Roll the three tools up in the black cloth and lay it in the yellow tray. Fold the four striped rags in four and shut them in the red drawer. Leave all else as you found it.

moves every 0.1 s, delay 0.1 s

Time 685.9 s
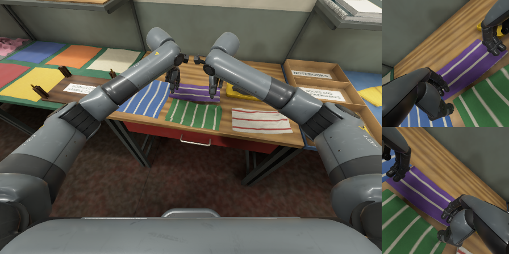C554 R523611378495595469517532593028t516525624i526569625m506569625r487541566e584571304 L478611386494595469484469406029t517476623i526430625m506430625r487460567e424573308 E500555

R472494503509500498500t500498500i500502500m500501500e487497507 L469495504508500498500t500502500i500498500m500498500
R468495504509500499500t501495500i500505500m500505500e482500508 L465496504508500499500t500505500i500495500m500495500
R467497504508500499500t501498500i500502500m500502500 L465497505508500499500t500502500i500498500m500498500
R467498504507500499500t500495500i500505500m500505500 L464498505507500498500t500505500i500495500m500495500
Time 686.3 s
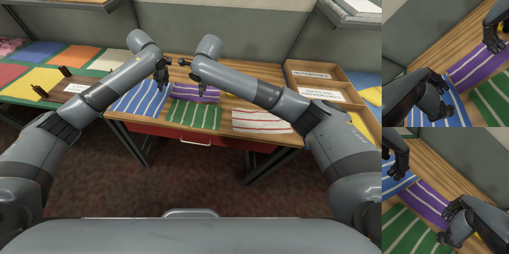C554 R510608380497598482517519597036t517521624i526574625m506573625r487541566e579570307 L464609388496598482483482403037t517480623i526426625m506426625r487460567e412575302 E500555

R466499504507500499500t500498500i500501500m500501500 L464498505506500498500t500502500i500498500m500498500
R465500504507500499500t500495500i500505500m500505500 L464500505506500499500t500505500i500495500m500495500
R465502505506500499500t500498500i500501500m500502500 L464502505506500499500t500502500i500498500m500498500
R464504505505500499500t500494500i500505500m500505500 L462505506505500499500t500505500i500495500m500495500
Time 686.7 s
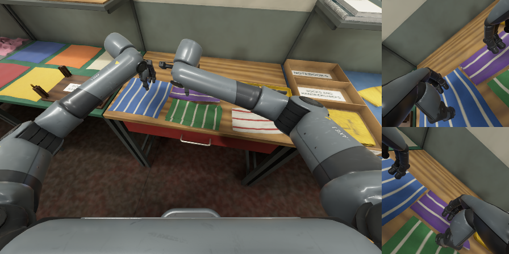C554 R495608383499600492517508598045t517517624i526577625m506578625r487541566e568570310 L448609391499600492482492402046t516484623i526422625m506422625r487460567e402577295 E500555

R463507505505500499500t500498500i500502500m500501500 L461507506505500499500t500502500i500498500m500498500
R461509506505500500500t500494500i501506500m500505500e466496503 L460509506505500500500t500506500i500495500m500495500
R462511506505500500500t500498500i500502500m500502500 L460511506504499500500t500503500i500499500m500499500
R468509504t500496500i500504500m500504500 L467510505503499499500t500504500i500497500m500497500
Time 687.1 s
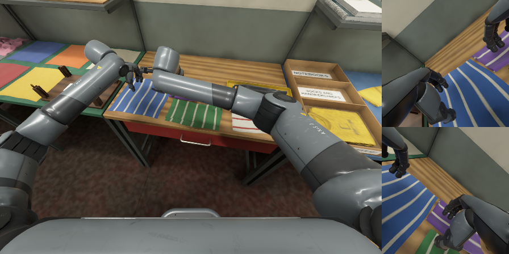C554 R479612386500600499517501598054t517512624i527582625m506582625r487541566e553569312 L431612394500600499482499402055t516488624i527418625m506417625r487460567e396577288 E500555

R476507503502500500500m500503500 L476507504i500498500
R488504502 L488503502501500500500m500498500
hold
L500500500
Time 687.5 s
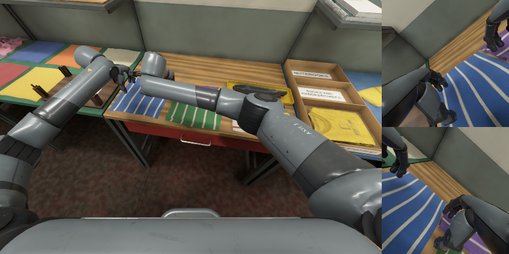C554 R470614387501600501518499598059t517509624i527585625m506585625r487541566e543569311 L423615395501600502483502401059t516491624i527416625m506415625r487460567e393577285 E500555

L500500500
hold
hold
R499500500
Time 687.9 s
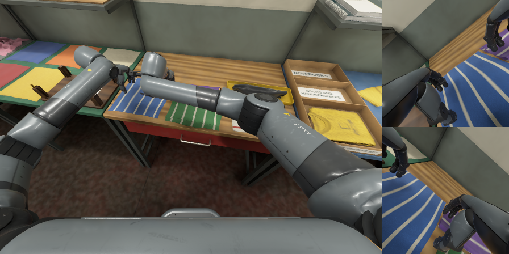C554 R470614387500600501517499598059t517509624i527585625m506585625r487541566e543569311 L422615395501600502483502401059t516491624i527416625m506415625r487460567e393577285 E500555

R498500500 L499499499
hold
hold
hold
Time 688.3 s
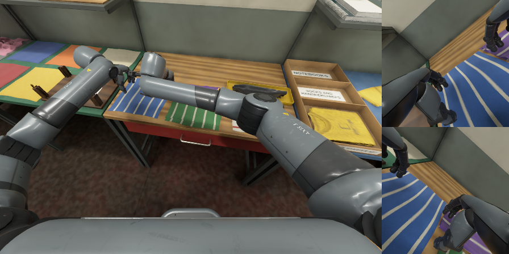C554 R470614387500600501517499598059t517509624i527585625m506585625r487541566e542569311 L422615395501600502483502401059t516491624i527416625m506415625r487460567e393577285 E500555

hold
R496505501 L497505502
R490511502 L493511504e500499501
R486514503 L490515505
R485514504501500500500 L489515505
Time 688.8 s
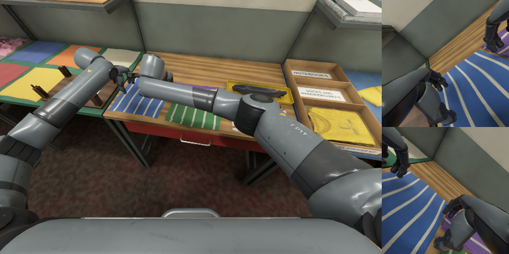C554 R468617388500600501517499598059t517509624i527585625m506585625r487541566e539569311 L420617396500600502483502401059t516491624i527416625m506415625r487460567e393577285 E500555

R486513503 L491514505
R489511502 L494511505501500500500
R494507501 L497506503
hold
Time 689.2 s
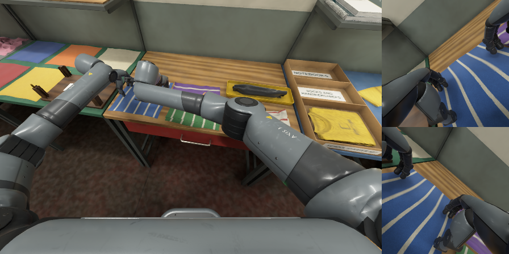C554 R462622389501600502517498598059t517509624i527585625m506585625r487541566e530569308 L417623398501600502483502401059t516491624i527416625m506415625r487460567e394578286 E500555

hold
hold
hold
hold
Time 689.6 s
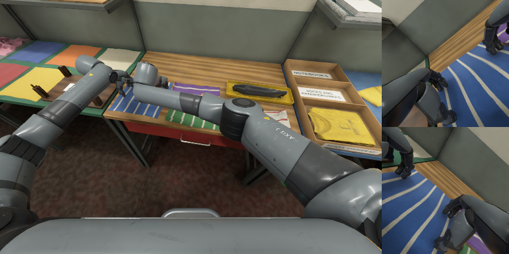C554 R461623389500600502517498598059t517509624i527585625m506585625r487541566e530569308 L416623399501600502483502401059t516491624i527416625m506415625r487460567e394578286 E500555

R500501500e500497501 L500502500
R500503500e500495502 L500503500
R500504500e500496502 L500504500
R500504500e500497501 L500504499
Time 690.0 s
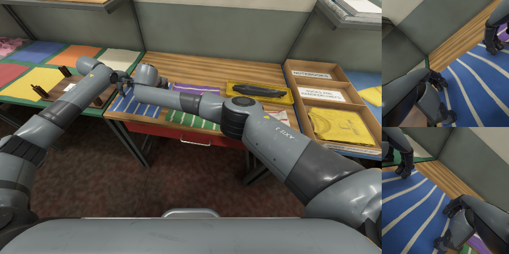C554 R461624389500600502517498598059t517509624i527585625m506585625r487541566e530568308 L416625399501600502483502401059t516491624i527416625m506415625r487460567e395579286 E500555

R500503500 L500504499
R501504500 L500504500
R500504500 L500504500
R500505500 L500505500
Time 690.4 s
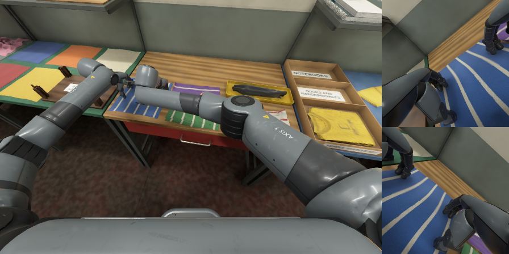C554 R461625390500600502517498598059t517509624i527585625m506585625r487541566e529568309 L416626399501600502483502401059t516491623i527416625m506415625r487460567e395579286 E500555

R500506500t500499500 Lt501501500
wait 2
Rt500503500i500499500m500498500 L500505501t501499500i500501500m500501500
R500506501t500508500i500496500m500496500r500500499e501498501 L500505502t501497500i500503500m500503500
R500505502t501515499i499493500m500493499r500500497 L501505502t501494500i500502500m500502500
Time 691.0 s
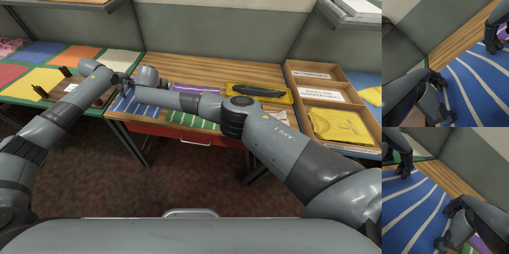C554 R461625390500600502518498598059t517509624i527585625m506585625r487541566e529568309 L416626399500600502483502401059t516491623i527416625m506415625r487460567e395579287 E500555

R501505503t501522497i499490499m500490498 L501505503t501488500i500505500m500505499r500500497
R501506504t501521497i499490499m500490498r500500497 Lt502481498i499508499m500508498
Rt501512498r500500498 L500505503t502478497i499510499m500510498r500500497
R500504502t500500501i500498500m500499500r500500499 L500505503t500502500i500499500m500500501r500500502
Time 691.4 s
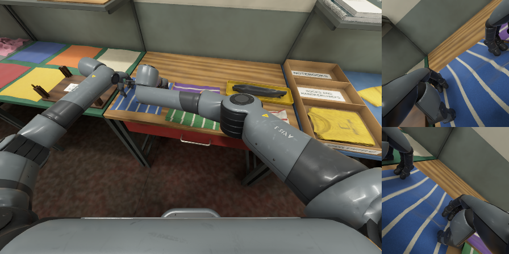C554 R461625391500600502517498598030t517528621i526575624m506574623r487541563e529567309 L416626400500600502483502401045t517483623i526422624m506422624r487460564e395579287 E500555

R500504502t499490502i500502500m500503501r500500503e499497500 L501504503t500509502i500497501m500498502
Rt499485502i500504501m500505502r500500504e499495501 Lt499513502
R501504502i500503501m500502502r500500504 L500504501i500501500m500501500
R500505501t499488502 L499505501t500508501i500502500
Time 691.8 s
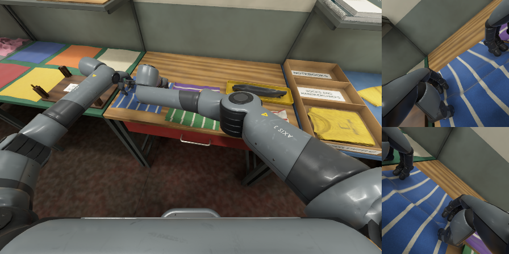C554 R461625391500600503518497598031t518527622i526575624m506575624r487541565e528565309 L416626401500600502483503401041t517480623i526422625m506423625r487460566e396579288 E500555

R499505501i500498500m500498500 L499505501t500502501i500503500m500503500
Rt499493502 L499505501501500500500t500497500i500501500m500501500
R499506501t500498501i500497500m500498500e499497500 L499505502t501490499i500503499m500503499r500499498
R499506501t500505500i500497500m500497500r500500499e500496500 Lt501484497i500506499m500506498r500500497
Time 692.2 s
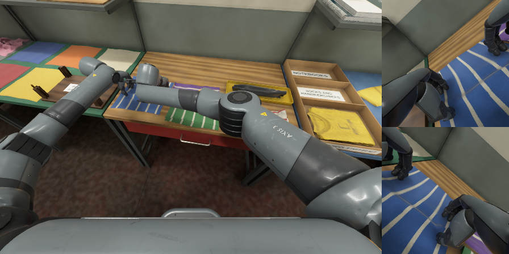C554 R462625392500600502518498598038t517520623i526575625m506574624r487541567e527565309 L416626401500600503483503402042t516483624i526425625m506425625r487460566e396579288 E500555

R499506502501500499500t501513497i500494499m500493498r500500497e499497500 L499505503t501484497i500507499m500506498r500500497
R500506502t502521495i499491498m500490497e499498500 L500505503t501486497i499507499m500507499r500500497
R502506503t502518496i499492498r500500497e501501499 L501503503t501490498i500506499m500506499r500500497
Rt501506499i500496500m500497500r500500497 L501503502t499513503i500497501m500497502r500500504
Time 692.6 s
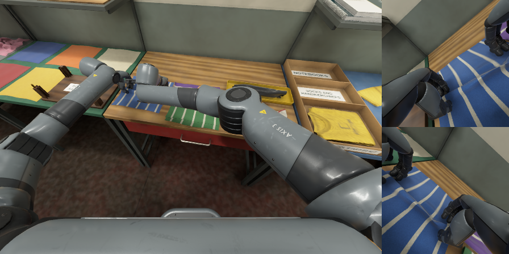C554 R462625393501600503517497598019t517531621i525568624m506567623r487541564e527563310 L416626402500600503483503402018t518466621i525432623m506432623r487460563e397579289 E500555

Rt500497502r500500497 Lt499515504i500494502
R500503499t499494502i500501501m500501501r500500497 Lt499515503i501493502
Rt499495502m500500501r500500497 Lt499511502i500498501
Rt499495502i500501501m500500501r500501498 Lt499510501
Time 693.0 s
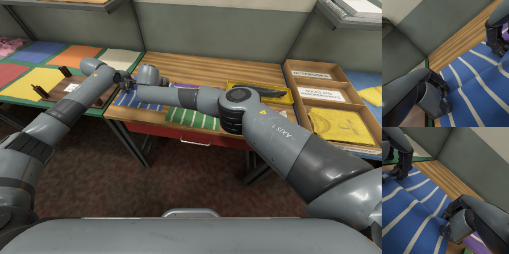C554 R462626393501600504517496598011t518537621i525564623m506564623r487541561e527563310 L417626402501600504483504402027t517472623i526428625m506430624r487460566e397579289 E500555

Rt499495502r500501500 Lt499510501i500501499
Rt499495502r500500502 Lt500510501i500501499
Rm500500501r500500503 L498505499
R499505500r500499503
